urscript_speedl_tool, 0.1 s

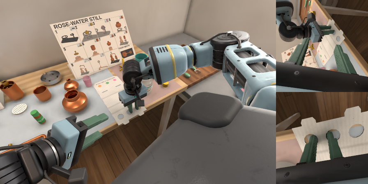R -20 508 381, 0 100 -1, -83 0 -56, 23. L -104 333 187, 49 49 72, -36 87 -35, 54. Base. Head -43 46. Camera 1320, 0 72 69, 100 0 0

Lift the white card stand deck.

speedl(in_tool([0.005, -0.048, -0.121, 0.00, 0.00, 0.00]), a=5) # right
rq_move(255) # right
speedl(in_tool([0.004, 0.120, 0.189, 0.67, -0.12, -0.10]), a=5) # left
rq_move(157) # left
set_base([0.000, 0.000, 0.00])
set_head([0.00, 0.00])
